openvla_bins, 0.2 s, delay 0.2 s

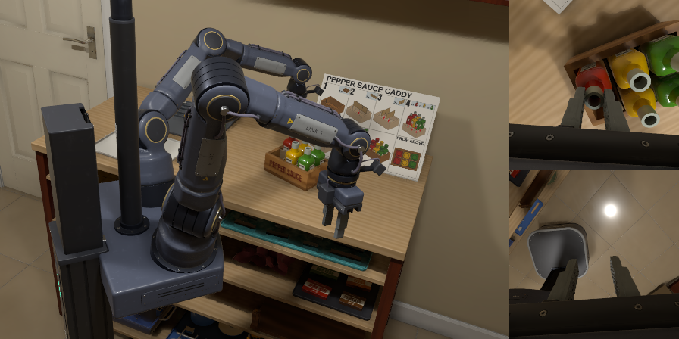R 177 129 1234, -7 86 50, 42 48 -77, 40. L 130 -128 1881, -7 86 51, 36 50 -79, 22. Base. Camera 962, 7 -86 -50

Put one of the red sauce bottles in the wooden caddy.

128 128 128 128 128 128 93 128 129 128 128 128 128 94 128 128 128
